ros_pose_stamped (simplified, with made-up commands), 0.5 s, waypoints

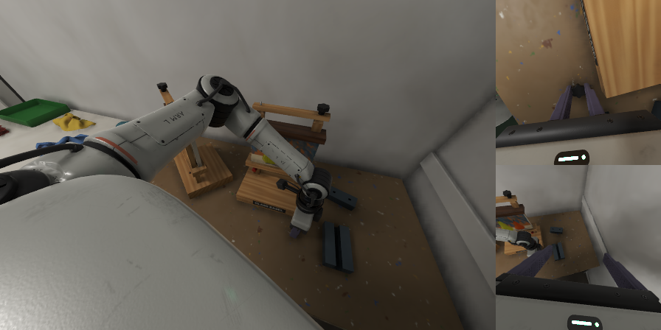R 315 -180 1242, 64 0 -77, 0 -100 0, 128. L 430 91 779, 0 0 -100, 97 23 0, 30. Base. Head 41 45. Camera 131 53 1351, 53 46 -71, 65 -76 0
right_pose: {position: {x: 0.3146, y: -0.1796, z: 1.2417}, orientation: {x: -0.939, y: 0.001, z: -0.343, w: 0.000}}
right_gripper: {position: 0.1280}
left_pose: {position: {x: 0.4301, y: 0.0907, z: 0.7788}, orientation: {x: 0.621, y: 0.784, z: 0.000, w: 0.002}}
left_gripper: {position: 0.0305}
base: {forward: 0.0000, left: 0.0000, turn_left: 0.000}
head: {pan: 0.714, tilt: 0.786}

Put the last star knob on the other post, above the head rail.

left_pose: {position: {x: 0.4301, y: 0.0907, z: 0.8107}, orientation: {x: 0.614, y: 0.789, z: 0.000, w: 0.002}}
left_gripper: {position: 0.0198}
